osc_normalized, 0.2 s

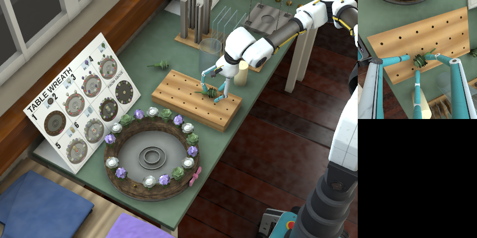R 542 -162 844, 25 7 -97, 68 -72 13, 51, tips 0 -32 199, 28 16 199, -28 16 199. Base. Camera -1 936 2229, 33 -52 -78, -85 -53 -1

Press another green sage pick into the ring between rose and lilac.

[0.000, -0.002, -0.003, 0.000, 0.000, 0.000, 0.49, 0.000, 0.013, 0.000, 0.004, 0.001, 0.003, 0.006, -0.003, 0.000, 0.000, 0.000, 0.000]
